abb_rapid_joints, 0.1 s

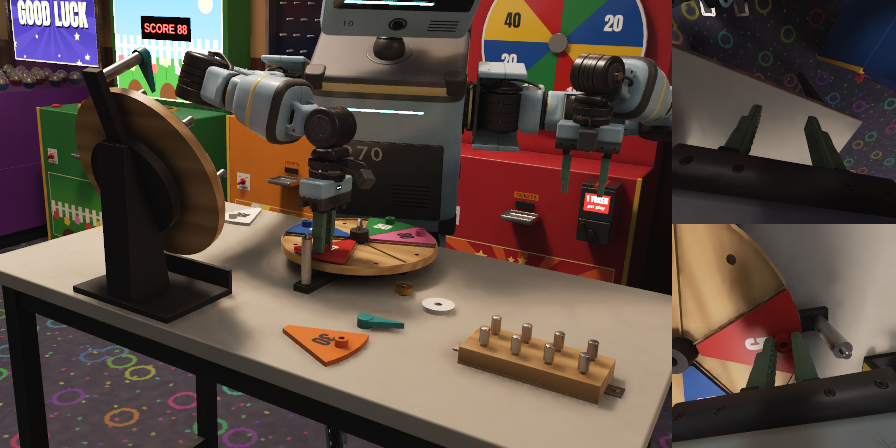R joints 131 17 -105 90 -82 79 -3, 532 -56 909, 6 -3 -100, 96 -28 7, 19. L joints 112 84 -63 126 102 -107 31, 361 399 1005, -1 0 -100, 22 97 0, 52. Torso joints 380. Base. Camera 1702 178 1304, -94 -17 -29, -19 98 3
T_ROB_R: MoveAbsJ [131.2,17.3,-105.5,90.2,-82.1,79.0,-2.5], vmax, fine, tool0;
T_ROB_R: g_MoveTo 18.8;
T_ROB_L: MoveAbsJ [112.4,83.9,-62.9,126.2,102.1,-107.2,31.1], vmax, fine, tool0;
T_ROB_L: g_MoveTo 52.1;
Set_torso [380.3];
Set_base [0.0,0.0,0.0];

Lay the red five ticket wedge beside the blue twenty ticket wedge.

T_ROB_R: MoveAbsJ [130.7,17.4,-105.2,90.0,-81.5,79.1,-2.9], vmax, fine, tool0;
T_ROB_R: g_MoveTo 0.0;
T_ROB_L: MoveAbsJ [112.4,83.9,-62.8,126.2,102.1,-107.2,31.1], vmax, fine, tool0;
